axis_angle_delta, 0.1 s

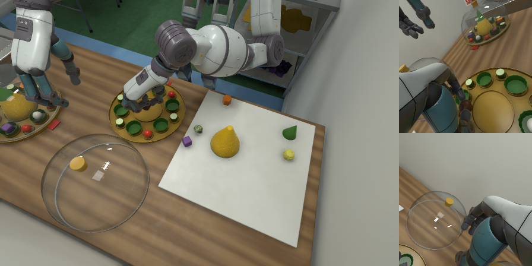R 840 -54 237, 0 0 -100, 100 9 0, 48, tips 21 24 153, 34 92 155, 9 92 154. L 721 66 72, 0 0 -100, -74 68 0, 12, tips 24 -34 134, 26 -78 136, 8 -55 79. Base. Camera 1049 360 624, -47 -15 -87, -35 94 3

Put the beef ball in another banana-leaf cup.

right position: 0.0 0.0 0.0; gripper: 4.8; thumb: 0.0 0.0 0.0; index: 0.0 0.0 -0.1; middle: 0.0 0.0 0.0
left position: -3.7 -4.6 -0.4; rotation: -0.05 0.00 -1.00 4.0; gripper: 0.0; thumb: 0.0 -0.7 -0.3; index: 0.1 0.7 -0.3; middle: 0.0 0.0 0.0
base: 0.0 0.0 0.0
